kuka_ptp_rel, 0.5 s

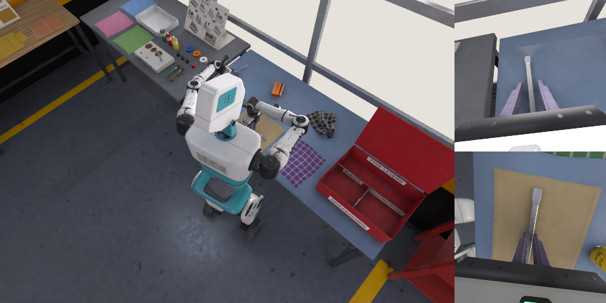R joints 82 7 -96 93 -98 84 10, 391 38 14, 0 0 -100, 97 -23 0, 14. L joints 75 32 -93 25 124 -36 -43, 768 398 17, 67 -20 -72, -29 -96 0, 40. Torso joints 351. Base. Camera -461 -442 1489, 37 32 -87, 53 -84 -8

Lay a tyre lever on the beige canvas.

R: PTP_REL {A1 -0.02, A2 -0.03, A3 -0.06, A4 -0.01, A5 -0.04, A6 0.01, A7 0.01}
R: GRIP(29.5)
L: PTP_REL {A1 -0.01, A2 0.15, A3 0.07, A4 0.13, A5 0.04, A6 -0.08, A7 -0.09}
L: GRIP(0.0)
